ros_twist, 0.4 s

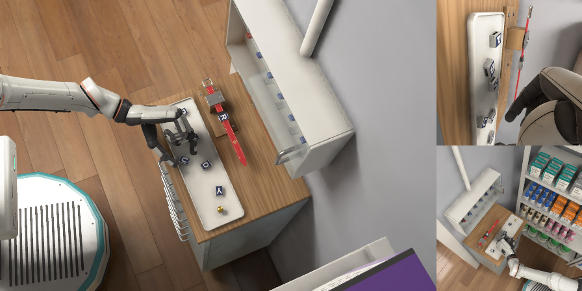R 675 24 59, 37 -78 -50, 91 41 3, 23, tips 21 36 177, 22 98 178, 9 61 105, -14 57 94, -31 56 84. Base. Camera 652 -423 1361, 9 33 -94, 99 -16 4

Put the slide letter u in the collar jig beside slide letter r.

twist: {linear: {x: -0.039, y: -0.007, z: -0.030}, angular: {x: -0.34, y: 0.02, z: 0.00}}
gripper: {position: 0.022}
thumb: {thumb_x: 0.000, thumb_y: 0.000, thumb_z: 0.000}
index: {index_x: 0.000, index_y: 0.000, index_z: 0.000}
middle: {middle_x: 0.000, middle_y: 0.000, middle_z: 0.000}
ring: {ring_x: 0.000, ring_y: 0.000, ring_z: 0.000}
little: {little_x: 0.000, little_y: 0.000, little_z: 0.000}
cmd_vel: {linear: {x: 0.000, y: 0.000}, angular: {z: 0.000}}
